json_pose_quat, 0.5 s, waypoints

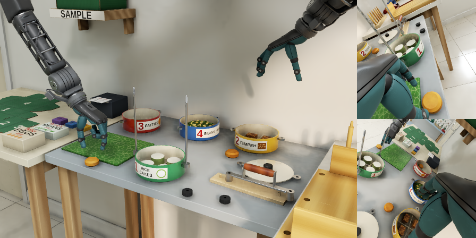R 299 -259 1041, 0 0 -100, 0 100 0, 96, tips 15 -12 123, 21 106 124, 4 106 125, -13 107 122. L -4 216 820, -13 -6 -99, -26 96 -2, 32, tips 15 -15 124, 15 -79 125, 7 -44 74, -10 -40 66. Base. Camera -814 -603 1294, 80 50 -33, 53 -85 0
{"right": {"position": [0.299, -0.259, 1.041], "rotation": [0.001, -0.002, 1.000, -0.001], "gripper": 0.096, "thumb": [0.015, -0.012, 0.123], "index": [0.021, 0.106, 0.124], "middle": [0.004, 0.106, 0.125], "ring": [-0.013, 0.107, 0.122]}, "left": {"position": [-0.004, 0.216, 0.820], "rotation": [0.068, 0.133, -0.989, 0.019], "gripper": 0.032, "thumb": [0.015, -0.015, 0.124], "index": [0.015, -0.079, 0.125], "middle": [0.007, -0.044, 0.074], "ring": [-0.010, -0.040, 0.066]}, "base": [0.000, 0.000, 0.000]}

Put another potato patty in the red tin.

{"left": {"position": [-0.017, 0.212, 0.787], "gripper": 0.035, "thumb": [0.015, -0.013, 0.124], "index": [0.015, -0.082, 0.125], "ring": [-0.010, -0.040, 0.065]}}
